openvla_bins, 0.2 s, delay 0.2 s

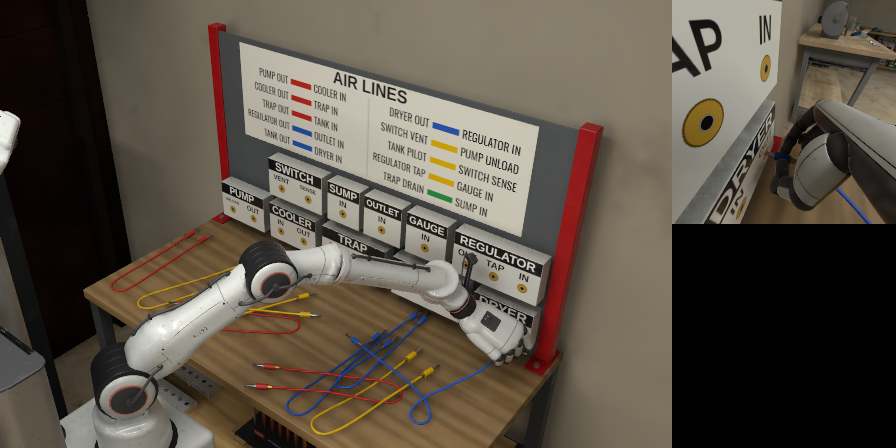R 419 302 1773, 29 56 78, 77 34 -53, 0, tips 25 50 154, 27 79 156, 9 64 89, -14 61 79, -31 60 72. Base. Camera 1251, 0 -85 -53

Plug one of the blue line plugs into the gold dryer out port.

130 126 130 128 128 128 0 128 130 127 128 127 128 128 128 128 128 128 128 128 128 128 128 128 128
